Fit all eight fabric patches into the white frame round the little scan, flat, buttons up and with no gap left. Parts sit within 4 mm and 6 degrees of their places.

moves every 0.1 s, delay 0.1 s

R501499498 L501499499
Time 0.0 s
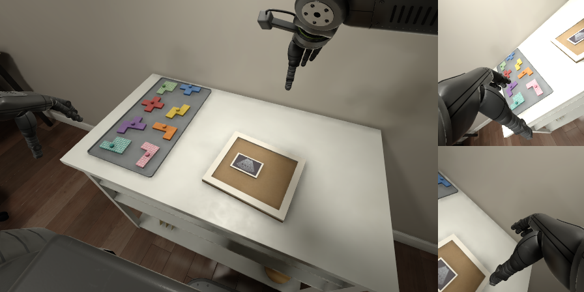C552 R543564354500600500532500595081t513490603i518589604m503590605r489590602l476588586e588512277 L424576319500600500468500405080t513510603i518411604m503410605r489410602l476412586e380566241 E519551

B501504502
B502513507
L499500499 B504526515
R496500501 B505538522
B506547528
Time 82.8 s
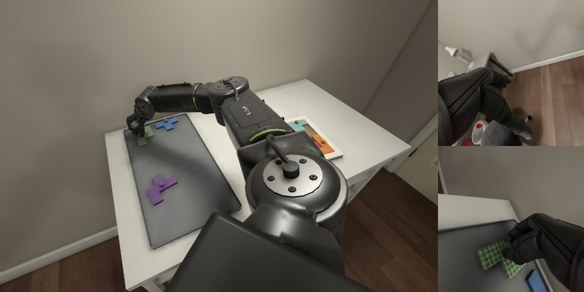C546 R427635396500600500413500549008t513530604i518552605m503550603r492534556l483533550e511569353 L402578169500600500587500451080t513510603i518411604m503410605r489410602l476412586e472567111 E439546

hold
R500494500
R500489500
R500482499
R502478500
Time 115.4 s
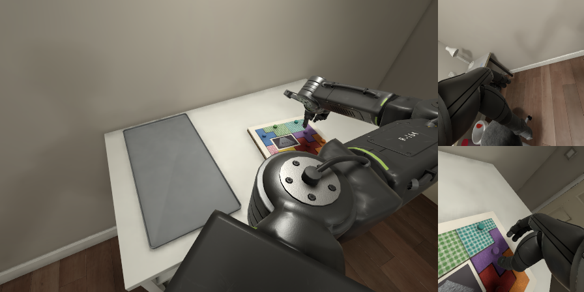C546 R585619397502600503574497567044t512512604i519568606m504569605r492534556l482533550e593556312 L402577169500600500587500451080t513510603i518411604m503410605r489410602l476412586e470568111 E439546

R478444474e499438486
R475450471e496439484
R475456471e492443486
R478466476e491453488
R483476481e492467491
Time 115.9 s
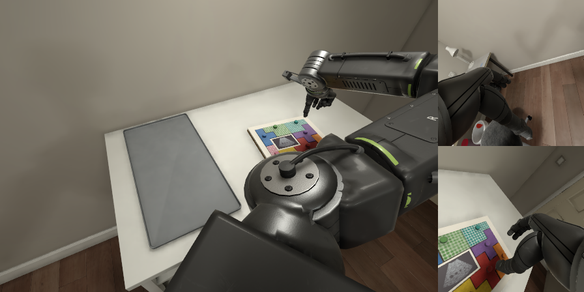C546 R576597386502600504574496567050t512508604i519571606m505571605r492534556l482533550e593530306 L402578169500600500587500451080t513510603i518411604m503410605r489410602l476412586e471568112 E439546

R489486489
hold
hold
hold
hold
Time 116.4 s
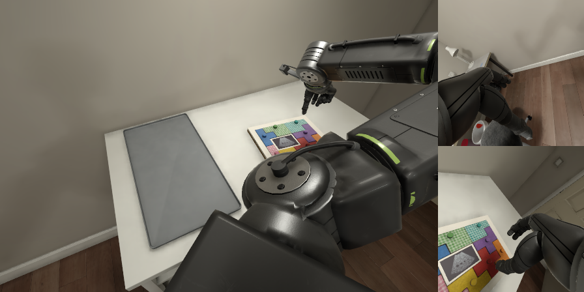C546 R573593383502600503574497567050t512508604i519571606m505571605r492534556l482533550e591525304 L402578169500600500587500451080t513510603i518411604m503410605r489410602l476412586e470568112 E439546

hold
hold
hold
hold
hold
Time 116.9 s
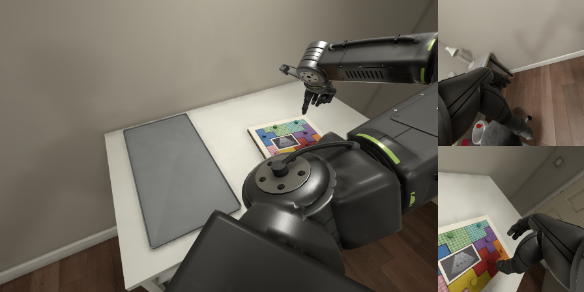C546 R573593383502600503574497567050t512508604i519571606m505571605r492534556l482533550e591525304 L402578169500600500587500451080t513510603i518411604m503410605r489410602l476412586e470568112 E439546

hold
hold
hold
hold
hold
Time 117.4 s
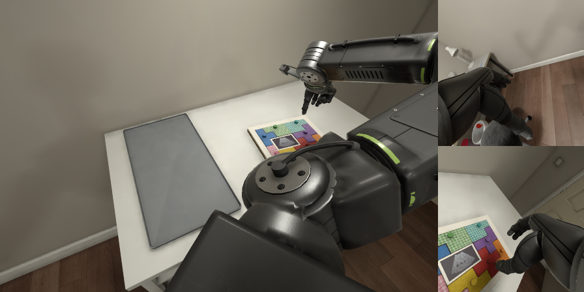C546 R573593383502600503574497567050t512508604i519571606m505571605r492534556l482533550e591525304 L402578169500600500587500451080t513510603i518411604m503410605r489410602l476412586e470568112 E439546

done
